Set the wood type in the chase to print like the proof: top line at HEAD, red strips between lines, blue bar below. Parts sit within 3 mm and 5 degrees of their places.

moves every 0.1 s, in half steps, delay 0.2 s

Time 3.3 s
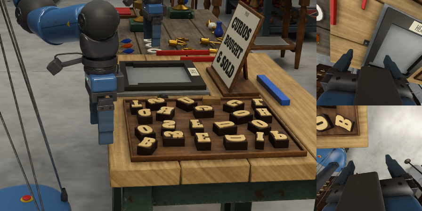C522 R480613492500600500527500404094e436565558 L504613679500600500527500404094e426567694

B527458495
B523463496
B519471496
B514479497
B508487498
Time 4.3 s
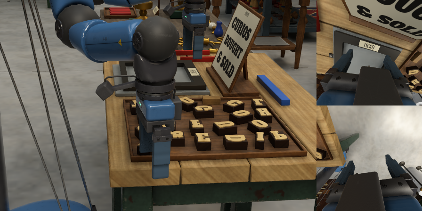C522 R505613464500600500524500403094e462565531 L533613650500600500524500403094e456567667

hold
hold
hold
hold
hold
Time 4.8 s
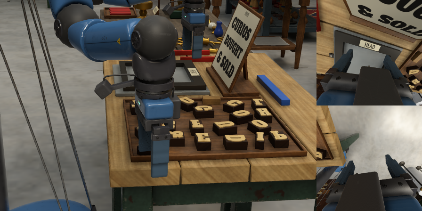C522 R504613464500600500524500403094e462565531 L533613650500600500524500403094e456567667

R512500526500506500500 L497502529
R527504554500514500494 L496504559
R540508585500522500500 L491506595
R550508607500526500490 L489506619
R556508617500528500500 L487508630
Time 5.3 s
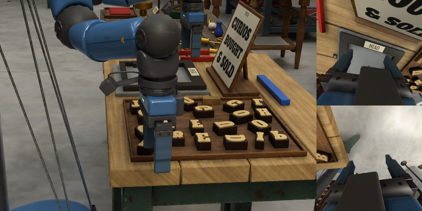C522 R507613470500600500519500402094e462567535 L532613657500600500524500403094e454568670

R556508619500530500496 L485506632
R556508617502530500500 L485506630
R555510615502530500496 L486508626
R555510615500530500500 L488508628
R555508615500530498496 L490506623
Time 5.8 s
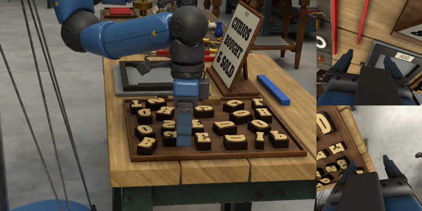C522 R522615502500600499492499400080e462573551 L528615692500600499524499403094e450570683

R556508617502530498500 L491504595
R556508617502530500496 L492504562
R557506614502528500500 L497500529
R557502614502528500496 L499498506
R557500614502530500500
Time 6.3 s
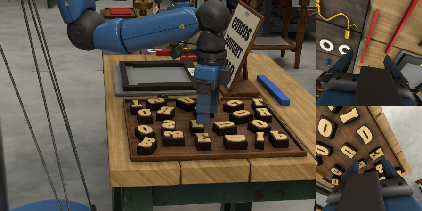C522 R537618534500600499463499407068e464575562 L525617720500600499524499403094e451568693

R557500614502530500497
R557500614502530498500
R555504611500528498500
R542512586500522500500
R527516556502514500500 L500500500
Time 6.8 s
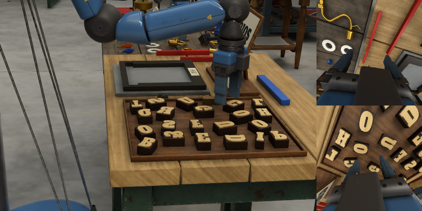C522 R552619566500600500439500421061e473572571 L525617721500600500524500403094e451568693

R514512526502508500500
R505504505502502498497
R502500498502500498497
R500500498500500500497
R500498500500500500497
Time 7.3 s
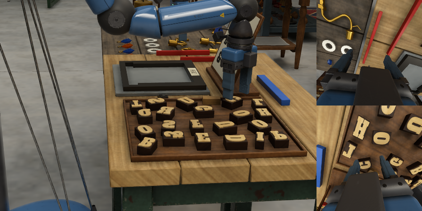C522 R559622580500600500429500429061e479568576 L525617721500600500524500403094e451568693

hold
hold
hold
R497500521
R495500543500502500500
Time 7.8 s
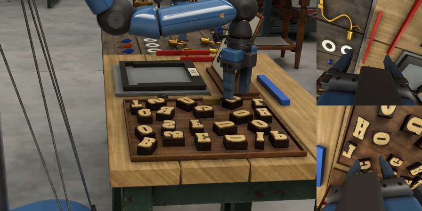C522 R559622580500600500429500429058e479568575 L525617721500600500524500403094e451568693

R495498545
R498498535
R499500518
hold
hold
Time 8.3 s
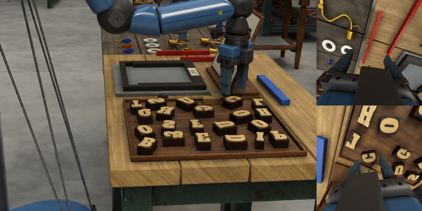C522 R558622590500600500429500430058e479568579 L525617721500600500524500403094e451568693

R500500498
hold
R500510500
R500526498
R500536498
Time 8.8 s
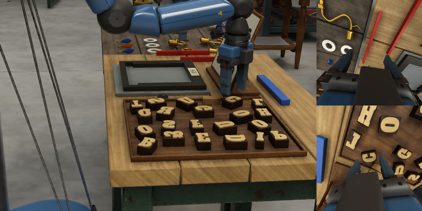C522 R558622589500600500429500430058e479568579 L525617721500600500524500403094e451568693

R500536498
R500526500500500500483
R500512500
hold
hold
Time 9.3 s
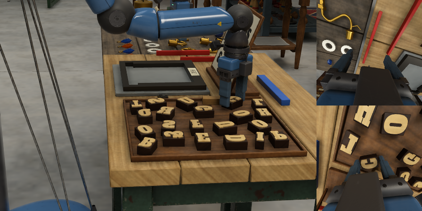C522 R558631589500600500429500430058e479568579 L525617721500600500524500403094e451568693

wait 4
R498500500500500500490
hold
hold
hold
R500470500
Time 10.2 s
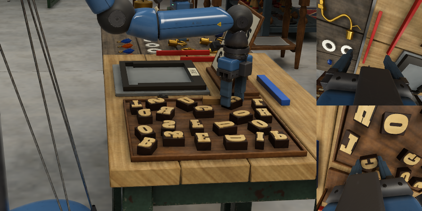C522 R558631589500600500429500430049e479568579 L525617721500600500524500403094e451568693

R498444500500498500500
R487446510500482500500
R471462523500460500500
R455476536500434500500
R443488546500416502500
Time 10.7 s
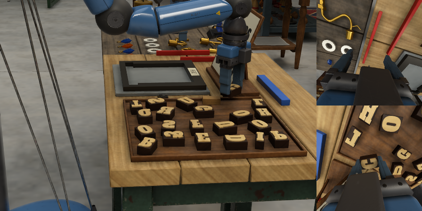C522 R556621591500600500436500423049e478569579 L525617721500600500524500403094e451568693

R439496550500410502500
R441498550500408500500
R448500551500408500500
R452500552500406500500
R456500552500408502500
